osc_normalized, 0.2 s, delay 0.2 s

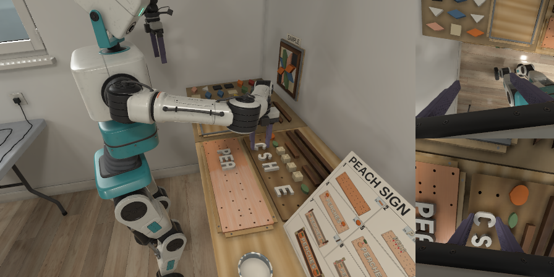R 530 -192 20, 0 0 -100, 96 -28 0, 55. L 290 340 321, 0 0 -100, 0 -100 0, 128. Base. Camera 26 -865 635, 30 77 -56, 91 -42 -8

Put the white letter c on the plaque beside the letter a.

[-0.159, -0.071, 0.045, 0.000, 0.000, 0.000, 0.33, 0.000, 0.000, 0.000, 0.000, 0.000, 0.000, -1.00, 0.000, 0.000, 0.000]
